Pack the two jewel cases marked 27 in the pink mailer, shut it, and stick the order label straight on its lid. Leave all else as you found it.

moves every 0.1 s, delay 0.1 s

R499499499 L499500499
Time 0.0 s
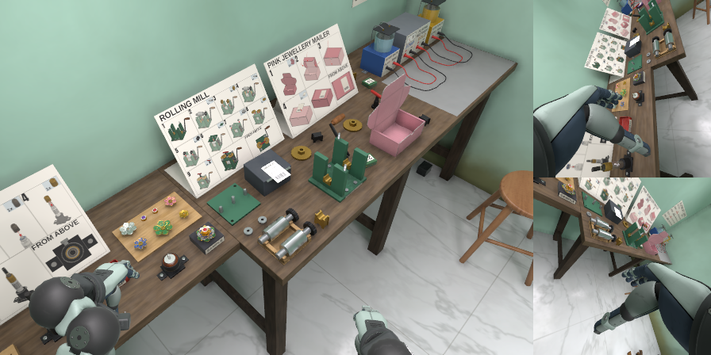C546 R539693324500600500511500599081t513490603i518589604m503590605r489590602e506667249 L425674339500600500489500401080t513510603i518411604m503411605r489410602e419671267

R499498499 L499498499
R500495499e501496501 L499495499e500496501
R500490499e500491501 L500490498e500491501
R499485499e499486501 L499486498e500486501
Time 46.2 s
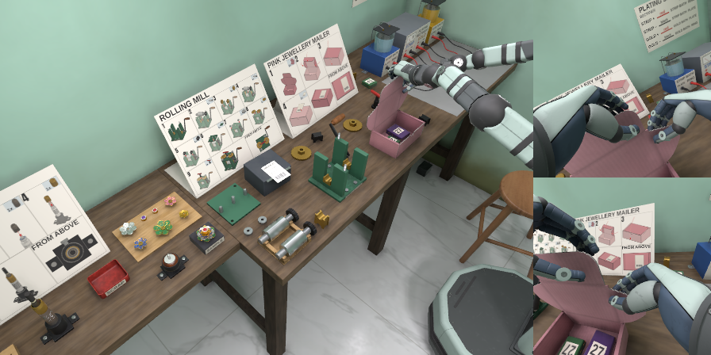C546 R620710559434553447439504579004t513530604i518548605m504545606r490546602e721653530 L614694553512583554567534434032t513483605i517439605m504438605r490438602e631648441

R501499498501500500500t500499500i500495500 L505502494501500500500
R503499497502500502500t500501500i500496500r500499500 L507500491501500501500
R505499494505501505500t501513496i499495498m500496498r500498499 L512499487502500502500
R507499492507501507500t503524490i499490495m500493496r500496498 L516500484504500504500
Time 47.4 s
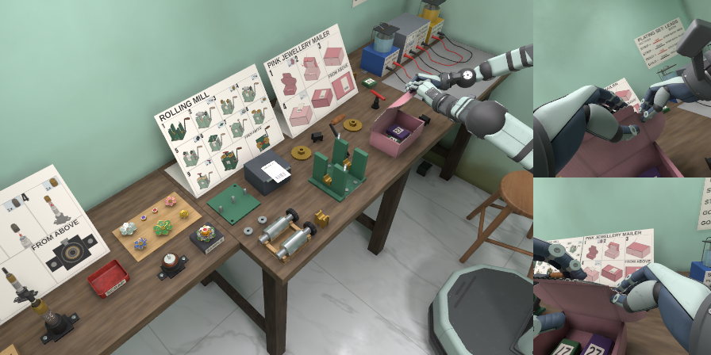C546 R624710554424549457441476577000t512532604i517541604m501542605r489543602e725653532 L629703538494569572555563445033t513483605i517439605m504437606r490435602e625646433

R498499502498500498500 L500521499506500506500i500501500m499504499r500504499
R498499502497501497500t503523489i500491495m502493496 L498519502505500505500i500499500
R497498503496501496500t501508498i500497499m501498499r500499500 L496518504504500504500r499506499
R497498503496500495500t500499500i499500500m500501500r500501500 L494516506503500503500i500499500m501501500
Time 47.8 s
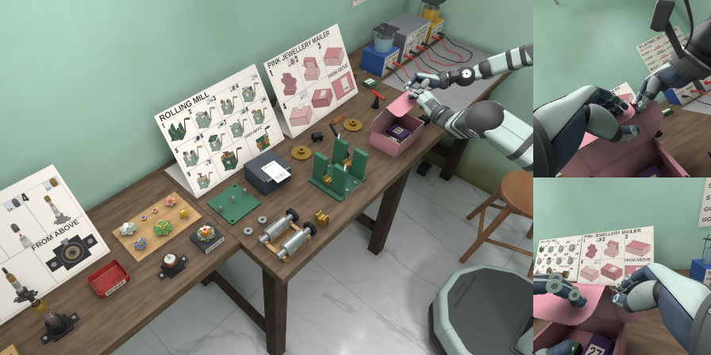C546 R623710555426550455440482578000t512532604i517542604m501542605r489543602e724652531 L628710538488562578550571450031t513483605i517439605m503440605r490435602e629650439

R497498503496500495500i499500500 L492513507503500502500m501499501r499507500
R497499502496500496500t500499500i500500499m500501500r500501500 L492510507502500502500m501498501r500505500e502516507
R498499501497500497500i500501500r500501500 L495506505
R499499500498500498500t500498500i500503500m499503500r500503500 L497502503m500499500
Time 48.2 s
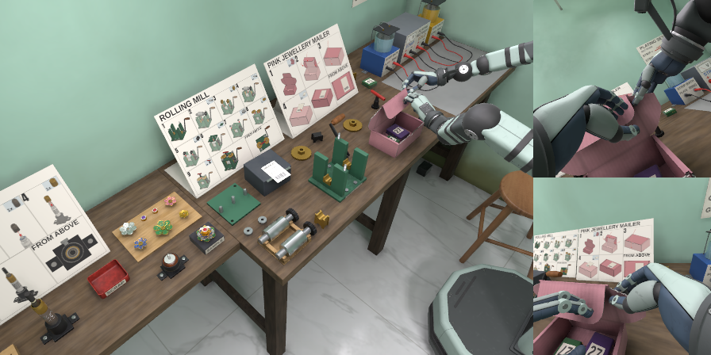C546 R622710557429552452439490579002t512530605i517544604m501544606r489544603e723652531 L625714541487560579548574452032t513483605i517438605m504439606r489441601e630656442

Rt500494499i500508500m499509499r500505499 L500497500r500500501
Rt500491499i501512500m500511499r500508500 L502492497499500498500r500499501
Rt500492500i501511501m501510500r500508500 L503483496497500496500r500498501
Rt501496500m501507500r500505500 L504476496495501495500t500498500i500501500m500502500r500501500
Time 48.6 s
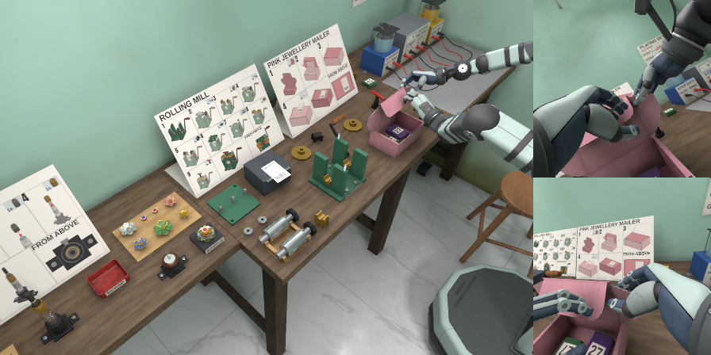C546 R622710557429552452439491579020t512522604i517555605m501555605r489553602e723652531 L626711541488562578550572451032t513483605i517438605m504438605r490441602e629653440

Rm502503501r500505500 L502472497494501494500i500502500
Rm502501500r501504500 L498472499493500493500t500491498i500504499m500503499
R502498499 L491473498493500491500t501481495i500510498m500505498
R503497501 L483475495495501489500t503473490i500515496m500508497
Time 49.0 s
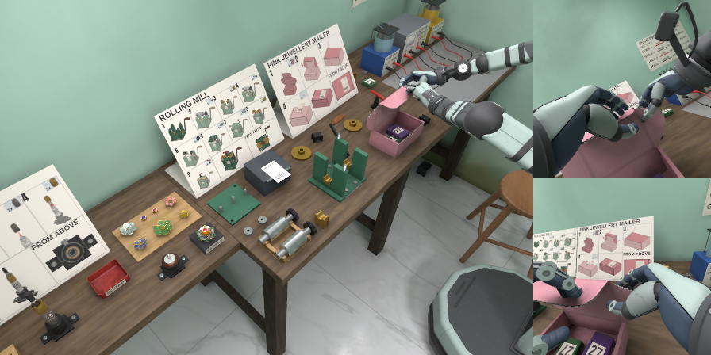C546 R622710557429552452439491579024t513521604i517558605m503558605r490558602e723652531 L625700540496570572557561444018t513474603i517444604m504442604r490442602e625646432

R508494504 L472478488497501486500t500505502i500497501m500500501
R512492508500500499500 L464483482498502484500i500493502
R516491512499499498500 L458489478498502482500
R518491516498498497500 L455496477498502481500i500498501
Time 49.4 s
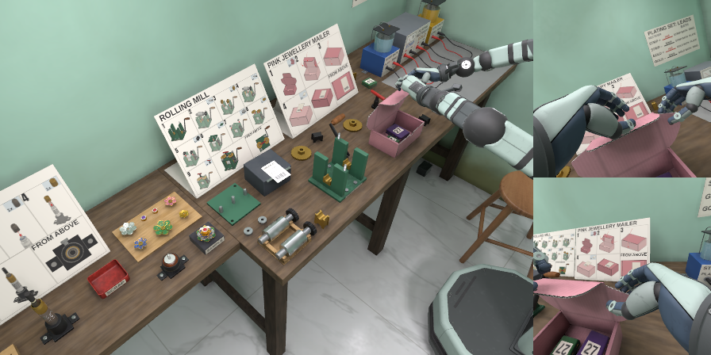C546 R627707561430552451439492579024t513521604i517558605m503558605r490558602e727650532 L611693534514571569568544441021t513476604i517443605m504442605r490442602e619644420

R518494517497498496500 L455503476499502481500
R515497517497498495500 L456510476499502481500
R510499511 L457514475499502482500
R505499505499499498500 L459517475499502482500
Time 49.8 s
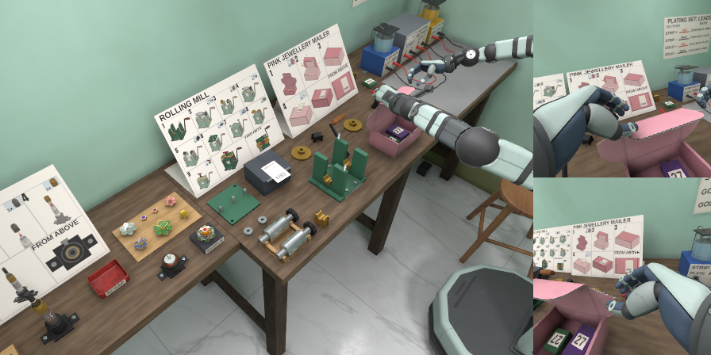C546 R633706568435554447436499577024t513521604i517558605m503558605r490558602e730651534 L592696524535566567575522438024t513478605i517442606m504442605r490442602e613651411

R502499501 L462520476499502482500
L467520479499502483500
L476517484499501487500
L486512490500501492500
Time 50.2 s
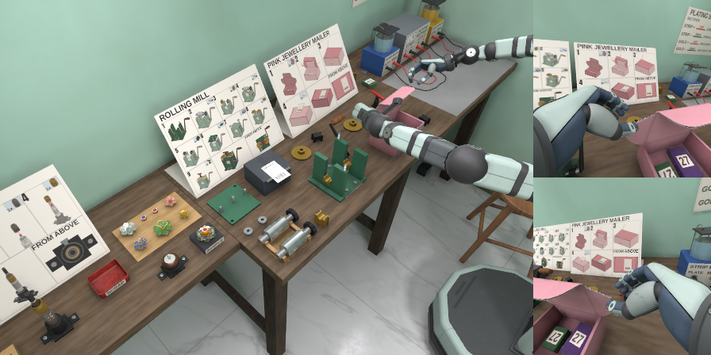C546 R633706568436555447436500577024t513521604i517558605m503558605r490558602e730652534 L578705515552556565577502436024t513478605i517442606m504442605r490442602e611661409

L494505495
L499501498500500499500
hold
hold
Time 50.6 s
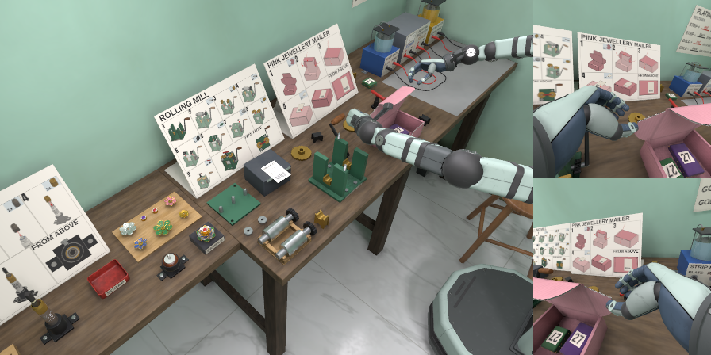C546 R633706568436555447436500577024t513521604i517558605m503558605r490558602e730652534 L577706514554554564577500436024t513478605i517442606m504442605r490442602e610663410

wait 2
L502499500
hold
L502498500
hold
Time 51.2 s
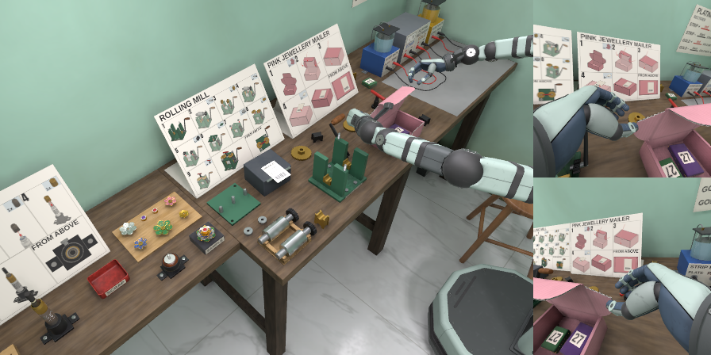C546 R633706568436555447436500577024t513521604i517558605m503558605r490558602e730652534 L577706515554554564577500436024t513478605i517442606m504442605r490442602e610663410

hold
hold
R500500498500501500500 L502501501
R499501498500502501500 L504502502500499500500
R496502497499503501500 L506504505
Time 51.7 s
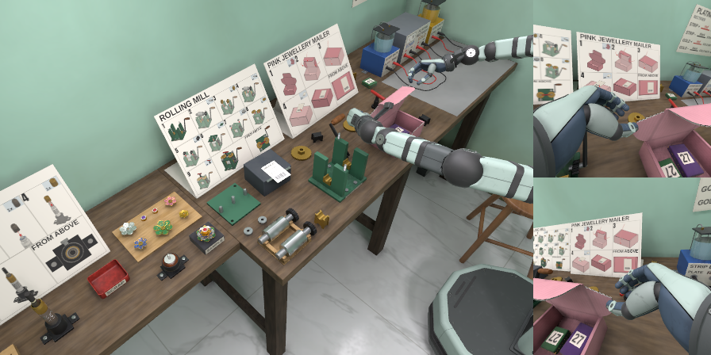C546 R633706568435554447437500578024t513521604i517558605m503558605r490558602e730652534 L578706515554554565577500436024t513478605i517442606m504442605r490442602e611663410

R494504495499503501500 L507506507501498500500
R492506493500503500500 L509508509
R491508492i500499500m500499500r500498500 L509508510500499500500t500497500i500503500m500502500r500502500
R490507491t500504500i500496500m500496500r500494500 L509507509t500493500i500506500m500505500r500505500
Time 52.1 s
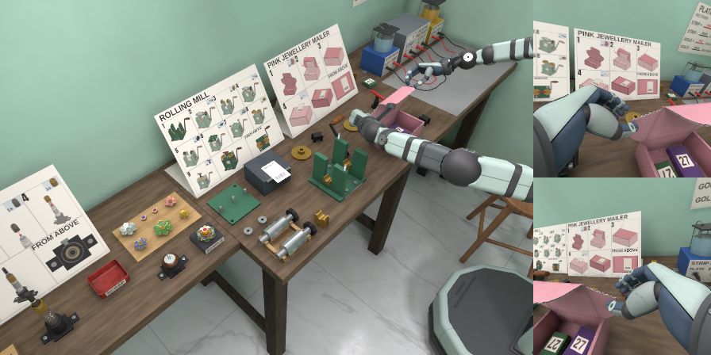C546 R629709566432554450440500580024t513521604i517557605m503557605r490558602e727652533 L580710519552554566578500438023t513478605i517443606m504442605r490443602e611665413

R492506492i500495500m500496500 L509507508i500506500m500505500r500505500
R494504494i500495500m500495500r500494500 L507505506t500494500i500506500m500505500r500505500
R497502496t500503500i500495500m500495500r500494500 L504502503t500494500i500506500m500505500r500505500
Ri500495500m500495500r500494500 L502500500t500494500i500506500m500505500r500505500
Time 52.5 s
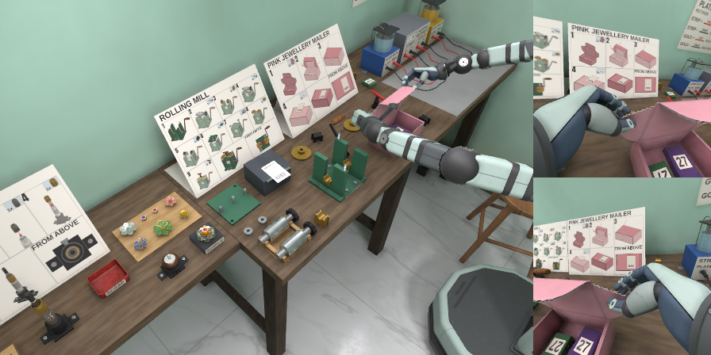C546 R626711564432554450440500580014t513525604i517551605m503552605r490550603e725654532 L583712522552554566578500438008t513470605i517450606m504449606r489449602e612666416

Rt500503500i500495500m500495500r500494500 Lt500494500i500507500m500506500r500505500
Rt500503500i500495500m500495500r500494500 Lt500494499i500506499m500506499r500505500
Rt500503500i500495500m500495500 Lt500498499m500506499r500502500
R501499498500501501500t500503501i500495500m500495500 L502499499500499500500t500493498m500500499
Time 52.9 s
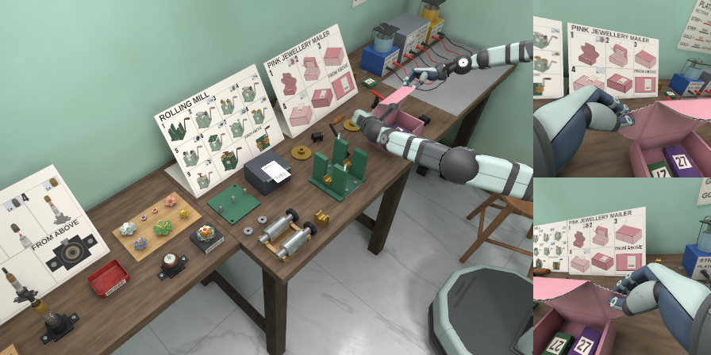C546 R626711564432554450440500580005t513528604i517546606m503545605r490543603e725654532 L583712522552554566578500438000t513468605i518456606m504455605r489454603e612666415

R502499497500503501500t499504501r500499499 L503499498501497499500t501488496i500505498m500500499r500502499
R504499495499506501500t500501500i500498499m500500499r500499499 L505499496502493499500t501484495i499507498m500501499e497502492
R505499493499510502500t500505498i500497498m500500499r500498499 L507499494502489499500t501486495i499508497m500503499r500503499e496500487
R506500491499514502500t501509496i500495498m500498499 L510499493502485499500
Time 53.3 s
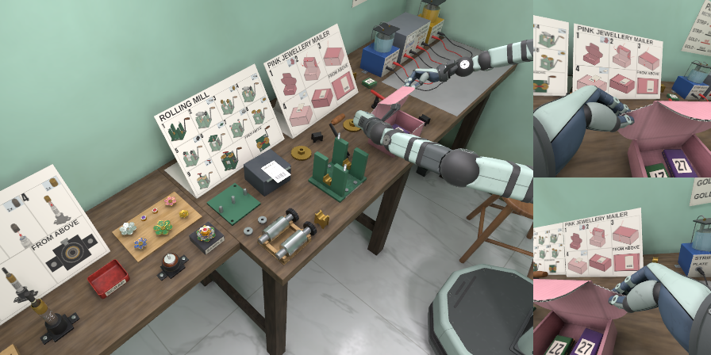C546 R627711562427552455448500585000t513529605i517541605m503543605r490543602e726650532 L584712521546552572584500446000t513466605i517456606m503454605r489453603e610665411

R507500489498516503500t501511496m500498499 L511499493503483498500
R506500488498517504500t501513496m500496499 L513500493504482498500
R505500487499518504500i499496498 L514500495504481498500
R503501486499519504500t502512496r500498499 L514500497504482498500
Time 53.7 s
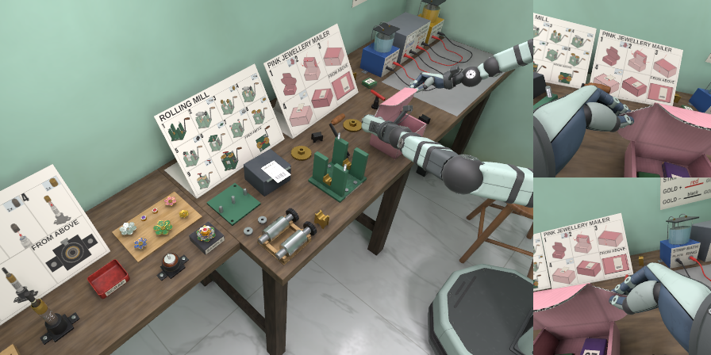C546 R629711559416547474471499596000t512530604i518540605m503542605r489543602e727643530 L588713519526547584595500470000t512466605i517456606m503454605r489453603e609664406

R502502486498519505500 L515501498505482498500
R501502485499518506500 L516502499506482499500
R499503484499518506500 L516502500506482499500
R498504484500518506500 L515503502506482499500
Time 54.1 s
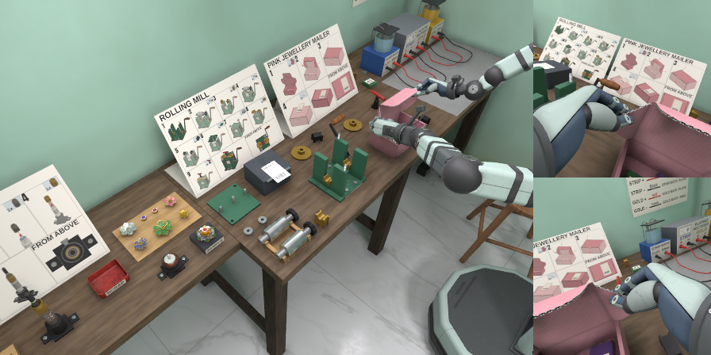C546 R630712554409540498498500600000t513530604i517540605m503541605r489542602e724643528 L592713518503541591600501497000t512465605i517455606m503454605r489455602e610666409

R497504484500518506500 L515503503506482500500
R497504485500516506500 L515503503506484500500
R497505486501514506500 L515504503507486500500
R498506487501511507500 L514505502507488501500
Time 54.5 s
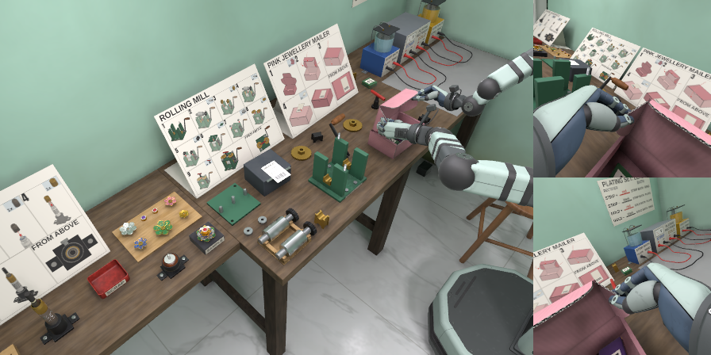C546 R629712550407532520521499598000t513530604i517541605m503541604r489541601e718654529 L597714518480532593598500521000t513465605i518454606m503454605r489456602e612673417

R499507487501508507500 L514507501507490502500
R501509488502505507500 L514508500507492502500
R503512489502502507500t500509497i500496498 L514510498507494502500
R504513490501501507500t500503499i500498499m500499499 L512512497507495501500
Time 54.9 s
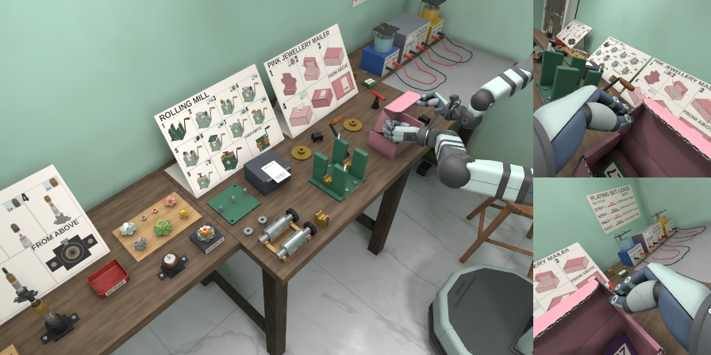C546 R630715546407521529530499596000t513529604i517541605m503541605r489541601e715666529 L601716517466521592594501534000t513465605i518453607m503453605r489455602e615677423

R504514491501500506500t500501500i500501500m500500499 L510512497507496501500
R504514493501499506500t501500500r500501500 L509513497506497502500
R504512494501499505500t500500499m500501500r500502500 L507512497505498502500
R503507496t500500499i500502500m500501500
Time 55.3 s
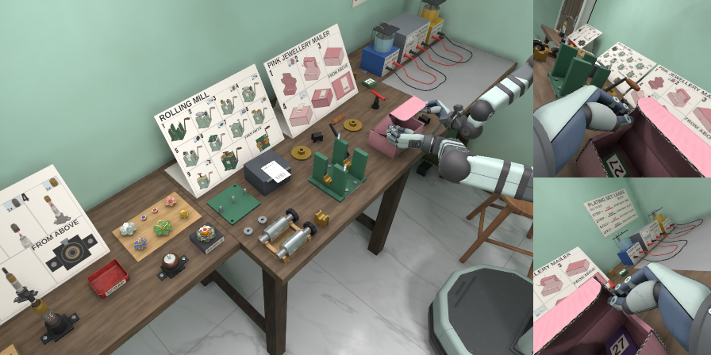C546 R632719543405512529530500596003t514527605i517542605m503542604r489542601e714669528 L603720515460512591592500540000t513465605i518453606m503453606r489455602e618678428

R501503498500500501500t500499500i500504501m500503501r500504500 L503503501
Rt500495500i500511500m500509501r500508500
R500501499t499491500i500518500m500512501r500511500
Ri500520496m500512500
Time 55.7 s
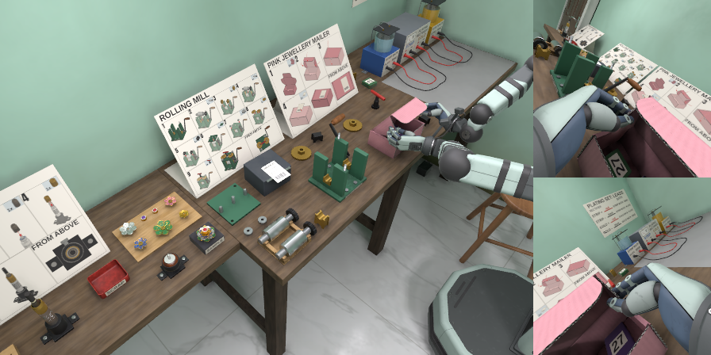C546 R633720543405511529530500596016t513522605i517551606m503550605r489550601e714670528 L604721515460511591592500540000t513465605i518454606m503453606r489454602e618678429

R502502500500500501500t499496500i500515497r500508501 L502503500500500500500i499511496m500504498
R503504499501500502500t500501500i500503500 L503506498502500501500
R504505498501500503500i500496502 L503508497
R504505498t500503500i500494502 L502508497502501500500
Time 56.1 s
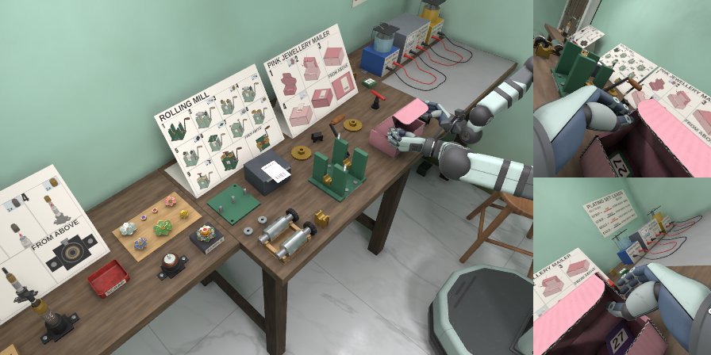C546 R633721543405509529530500596028t513519605i517562605m503558605r489557602e713671528 L604722514460509591591500541000t513466605i518455606m503454605r489455602e619678430

R503504498501500502500r500501500 L501506497502501500500
Rt500501500 L501504498
hold
R501500499
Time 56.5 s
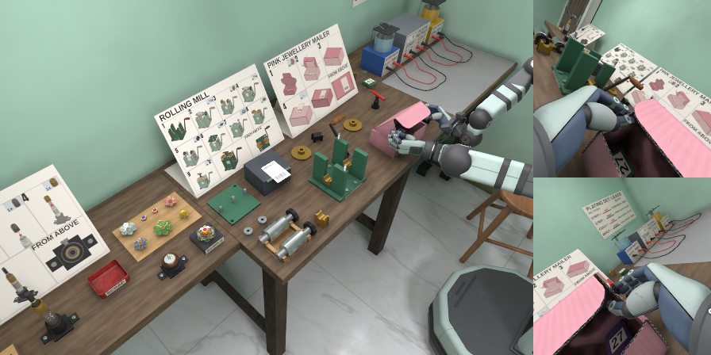C546 R634723542405507529530500596025t513521605i517558605m503558605r489558602e712672527 L605723514460506591592500540000t513466605i518456606m503454605r489455602e619678431

R503500498
R506500496
R510498493500500499500t500496500i501503500m500504500r500504500
R514497491500499497500t500493500i501507500m500507500r500507500
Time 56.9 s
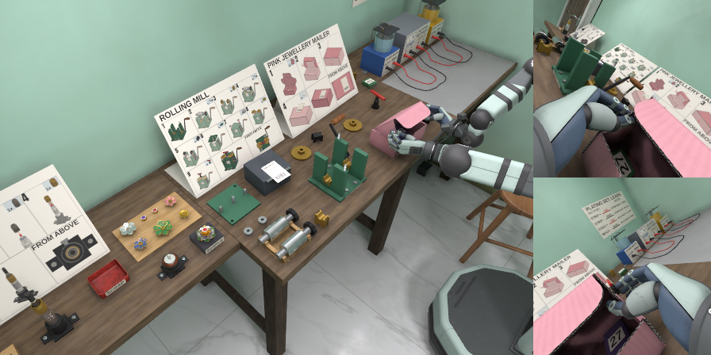C546 R636723541405507529529500596026t513520605i517558605m503559605r489559602e714673529 L605723514460506591592500540000t513466605i518456606m503455605r489455602e619678431

R516495492502497493500t500490500i500510500m500510500r500510500
R514492493503494490500t500490500i500510500m500510500r500510500
R511489495504492487500
R508487497504492485500r500503500
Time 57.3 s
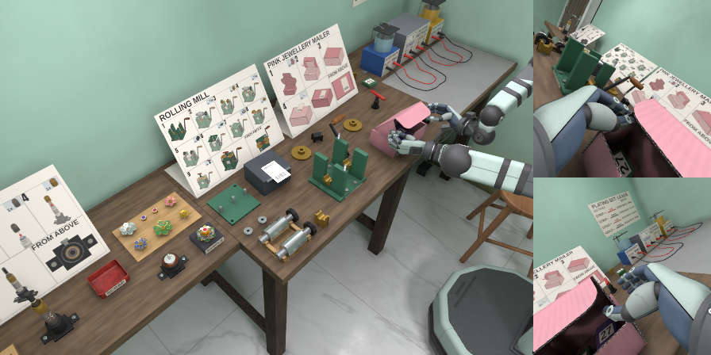C546 R642720538404520522521492597049t513509605i518570606m503570605r489571602e720667532 L605723514460507591592500540000t513466605i518456606m503455605r489455602e619678431

R505485498504492484500e497459492
R503484497504491484500
R501483497505491483500
R499483498505492483500 Lt502486495i499508497m500502499r501502499
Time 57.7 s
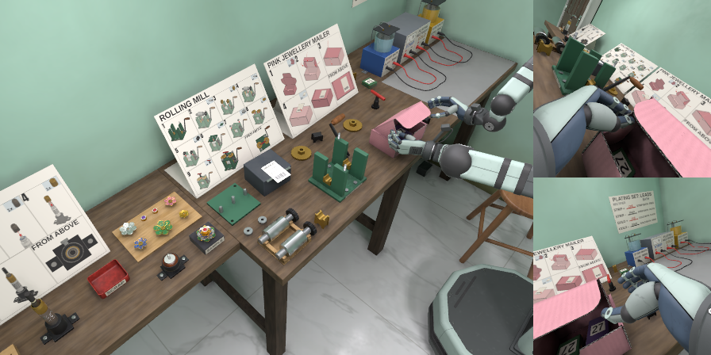C546 R643715537410541512505483598051t513508605i518571605m503571605r489571602e718646526 L605723514460507591592500540000t513466605i518456606m503455605r489455602e619678431

R496484498504492484500
R494485498504491484500
R492486498505491483500
R490487497505491483500
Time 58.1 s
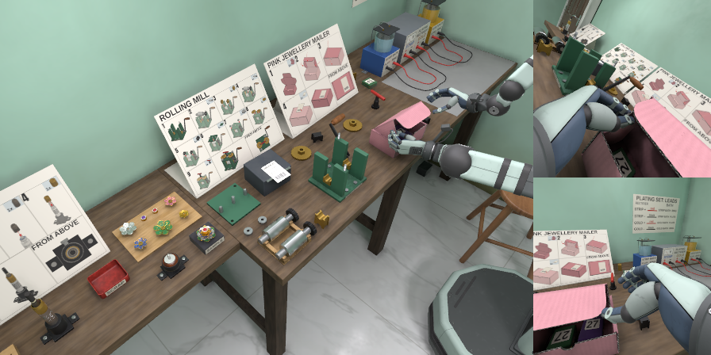C546 R641710536421561505487477596051t513508605i518571605m503571605r489571602e718628515 L605723514460507591592500540000t513466605i517456606m503454605r490455602e619678431

R489488497504491484500
R488489498504491484500
R487491498504491484500
R486492498504491484500
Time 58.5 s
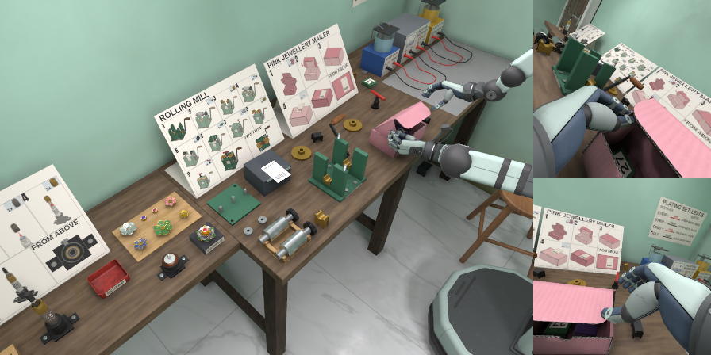C546 R636706535438578499469476592051t513508605i518571605m503571605r489571602e719622509 L605723514460507591592500540000t513466605i517456606m503454605r490455602e619678431

R486493498505491483500
R486494498505491483500
R485496497505491484500
R485497497504491484500
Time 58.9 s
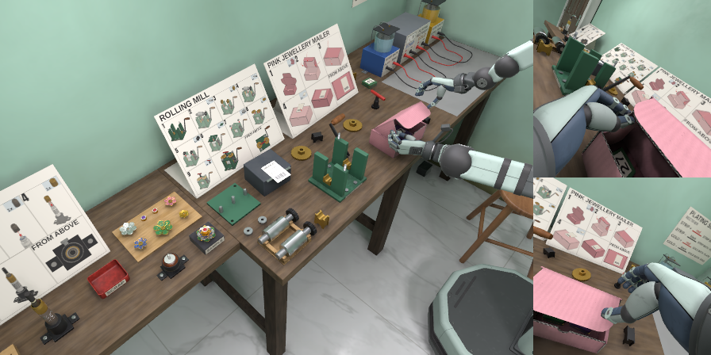C546 R631704535459591498451480585051t513508605i518571605m503571605r489571602e716620503 L605723514460507591592500540000t513466605i517456606m503454605r490455602e619678431

R485499497504492484500
R486500497505492484500
R487503497505491484500
R488504497504492485500
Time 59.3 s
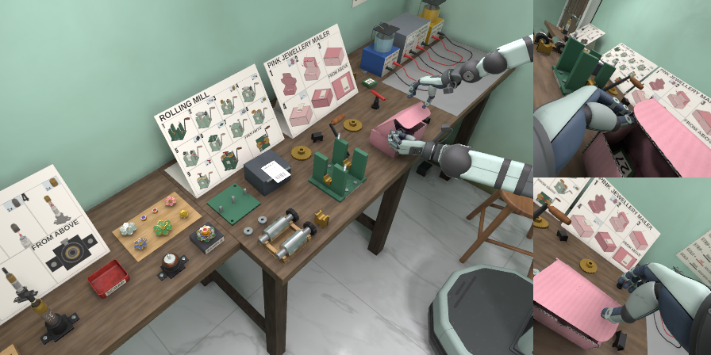C546 R625705534482598501437488577051t513508605i518571605m503571605r489571602e708623498 L605723514460507591592500540000t513466605i517456606m503454605r490455602e619678431

R490504496503493488500
R493503496503495491500
R497501498502497495500
hold
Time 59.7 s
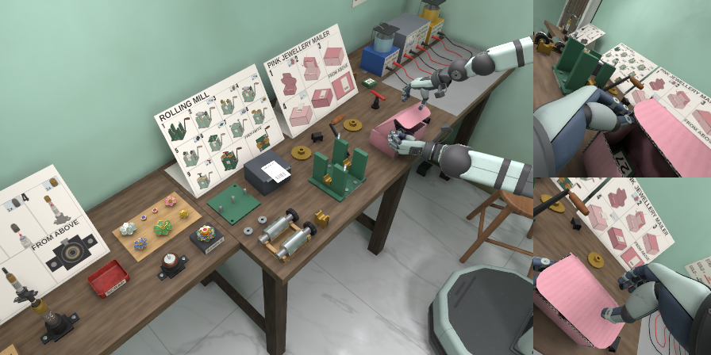C546 R622707532496600504430495571051t513508605i518571605m503571605r489571602e703627494 L605724514460507591592500540000t513466605i517456606m503454605r490455602e619678431

Lt501486495r500501500
hold
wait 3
R502500501
hold
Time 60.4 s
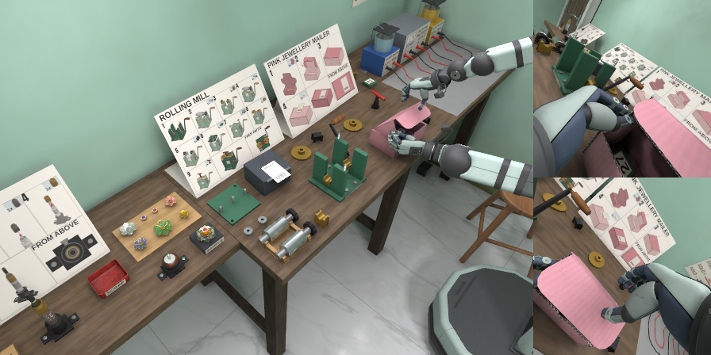C546 R622707533496600504430495571051t513508605i518571605m503571605r489571602e703627494 L605724514460507591592500540000t513466605i517456606m503454605r490455603e619678431

hold
hold
R502500499500502500500 Lt500493498i500504499m500501500
R502501498499503499500t500501500r500499500 Lt500499500i500500501m500501500r500501500
R503503496497504498500i500499500m500499501 Lt500501500m500499500r500499500
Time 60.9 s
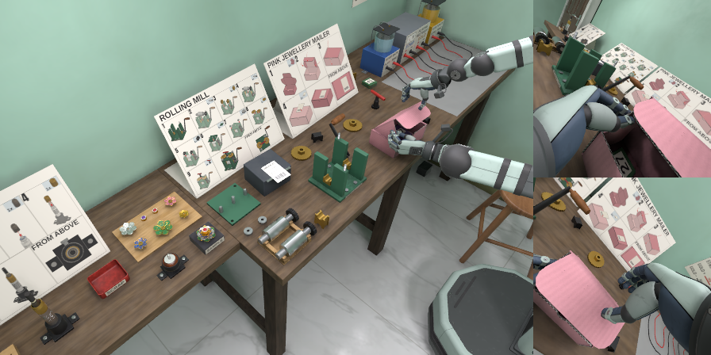C546 R623707533497600504431495572051t513508605i518571605m503571605r489571602e702627494 L605724514460507591592500540000t513467605i517455606m503454605r490455603e619678431

R503506495496505497500 Li500498500
R502508497495504495500t500504500i500498500m501499500r500499500 Lt500500499i500496501m500498500r500498500
R501509499494503494500t500508500i500496500m501498500 L501500500t500501500i500497500m500498500r500498500
R501509500495501495500t500500499i500499500m500499500 Lt500505499i499493499m500495500r500495500
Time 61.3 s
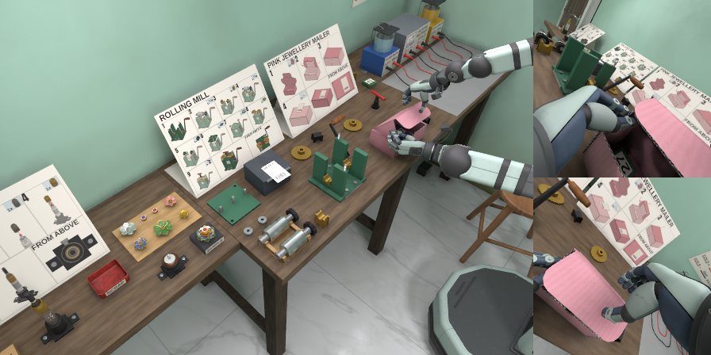C546 R623710531503600497435504576047t513510605i518569605m503570605r489570602e700630494 L605724514460507591592500540003t513469605i517454607m503453605r490453603e619678431

R501509500497500498500t500497500 Lt500507499i500492499m500492500r500492500
R502508500 Lt500507499i501489499m500492500r500492500
R502506500501500501500i500501500 Li501495499m500496500r500495500
R502504500502500501500t500498500
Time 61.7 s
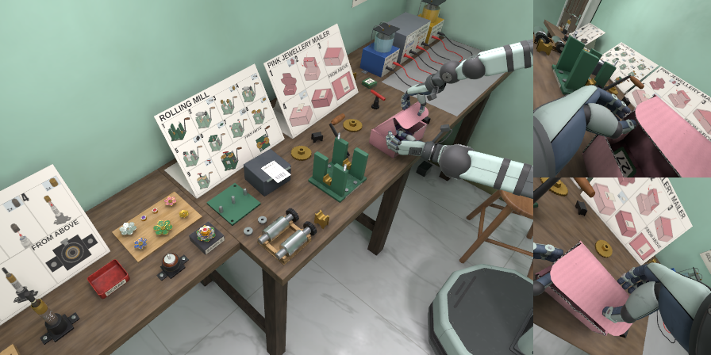C546 R623714531506600493436509576048t513509604i518569605m503569606r489570602e699632495 L605724514460507592592500540018t513475604i517445606m503445605r490445603e619678431

R501503499502500501500t500499500 L501499499500500501500
L503499495498501502500
Rt500502500m500499500r500498500 L505498490496502503500t500502500i500497500m500498500r500498500
R502501499501500501500t500507500i500497500m500498500r500495500 L503497483492503504500t500505500i500494500m500495500r500495500
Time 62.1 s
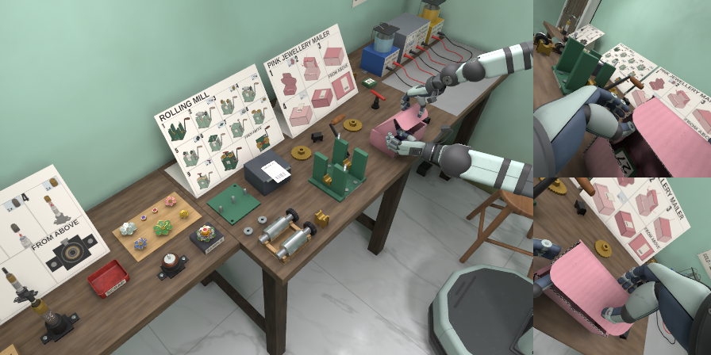C546 R623714531504600495436506576049t513508604i518570605m503569606r489570602e699632494 L605724512461508592592502539019t513477604i517445605m503444605r490444603e619676430

R502501499502500502500t500508500i500496500r500494500 L498495476489504506500
R502502498505500505500i500495500m500497500 L490491470487505508500
R503504497509500508500t500506499i500495499m500496499r500498500 L482487467486506510500
R504506497512500511500t501506499i500494499m500495499e500499498 L477483466485506511500
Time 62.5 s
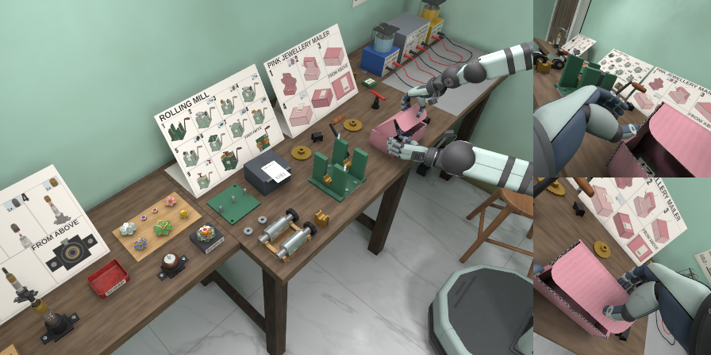C546 R623715531499600501436499577042t512513605i518567605m503568605r489565602e699631493 L603722501466520592593517531029t513481604i518439605m503440605r490439603e615664423

R503507497514500512500r500498499e499504503 L474481464485505511500
R503507498515500512500t500505500i500495500m500496500r500498499e498509508 L472483463485504511500
R503507498515500512500t500505500r500499500e495513509 L471486463485503512500
R504508498514500512500i500496500m500497500e493516507 L470490463484503512500
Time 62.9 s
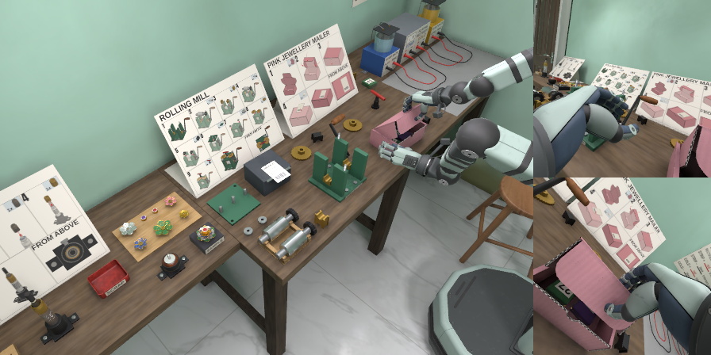C546 R624718531482596521438472573035t513517604i518564605m503564605r489563602e699633495 L591715485468534588591538518029t513481604i518439605m503439605r490439603e622641424

R504510497514500512500t501505500i500495500m500496500e490521505 L468493463484503511500
R505511497513500511500m500497500r500499500e488525504 L466495464485503511500
R505512496512500510500e488528505 L464497466485504512500
R505512496510500509500t500502500i500498500e490529507 L463501468485504512500
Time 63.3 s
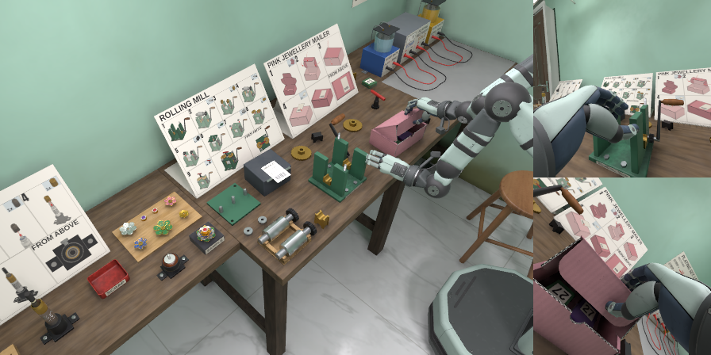C546 R624721530467586539445449566029t513519604i518561605m503561605r489563602e695642497 L576712469465548581583555504029t513481604i518439605m503439605r490439603e641642446

R504512495508500507500t500501500i500499500e492528507 L462505471485504511500
R504510496t500501500m500499500e495521507 L460509474485504511500
R504507497500500500500t501500500i500501500m500501500r500501500e499511507 L459511478485504511500
R504504498495501496500t501500500e505498508 L457512481485503512500
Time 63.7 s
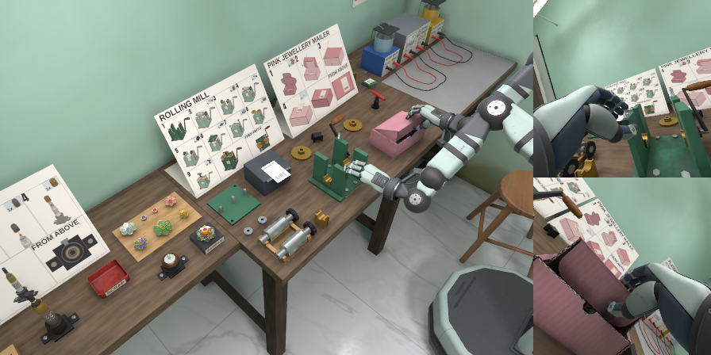C546 R626725528461579547449439561031t513518605i518561605m503561605r489562602e693649500 L558713457461558571572567484029t513481604i518439605m503439605r490439603e640663452

R504502498491501492500i500501500m500501500r500502500 L456513485486503512500
R504501498488500490500t500500499m500501500r500502500 L454512491486504512500
R504501497487500489500t500498500i500502500m500502500r500504500 L454510496485504511500
R504503496488500490500t499493500i500506500m500506500r500507500 L458507500486503510500
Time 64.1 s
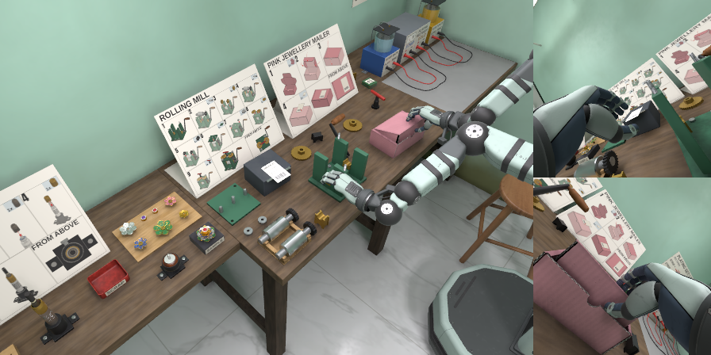C546 R627726527471589535443454568036t513517604i518564606m503565605r489564602e698643504 L538719451454565560558573465029t513481604i518439605m503439605r490439603e629677443

R504504496490500492500t499491500i499508499m500508499r500507500 L465505502489502509500
R504507497493500495500t499494500i499507500m500507500r500504500 L477503503493501507500
R503509498496500497500t500497500i499505500m500504500r500501500 L489501502496501504500
R503511499 L497501501
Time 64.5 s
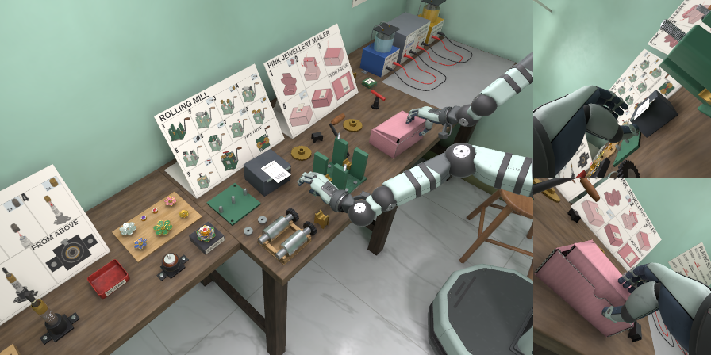C546 R628729525480595524439469573052t512509605i517573605m503573605r489571602e699643506 L524721451448568552549573453029t513481604i518439605m503439605r490439603e624683436

R503510500499500499500i500499500m501501500 L500500501
R502508500i501497500m501499500
hold
R502495500m500498501
